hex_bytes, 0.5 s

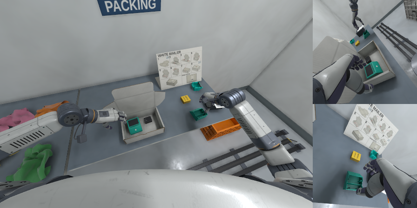R 304 541 394, 0 100 0, -7 0 100, 64, tips 15 7 125, 21 88 127, 4 85 126, -13 83 123, -28 89 109. L -212 521 252, 4 99 10, -91 8 -41, 62, tips 15 -8 124, 21 -86 125, 4 -86 125, -13 -86 121, -27 -89 109. Base. Head 0 53. Camera 1484, 0 80 60, 100 0 0

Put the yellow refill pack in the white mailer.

86D93A8887FA7FD77D0007FA7AB7F38018477F480084B8037FF8717F28018577DA8008008008008008005A1800800800800800800800800800800800800800800800800800800800800
